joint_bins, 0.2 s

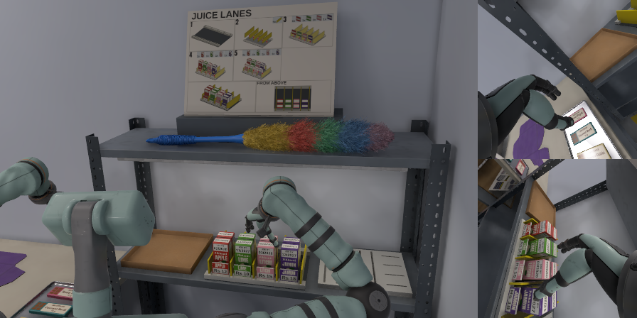R joints 48 85 20 124 127 -112 38, 463 -320 149, 29 -20 -93, 75 66 9, 81, tips 13 -11 103, 18 89 104, 3 90 106. L joints 121 85 -60 116 130 -110 90, 492 208 187, 0 0 -100, -99 13 0, 48, tips 12 -9 104, 17 -70 105, 4 -70 105. Torso joints 123. Base. Camera -478 -273 648, 96 1 -29, -1 -100 -4

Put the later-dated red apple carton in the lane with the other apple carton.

101 137 160 127 142 120 153 255 128 128 128 128 128 128 128 128 128 128 128 128 128 128 128 128 151 128 128 128 128 128 128 128 128 128 128 128 128 128
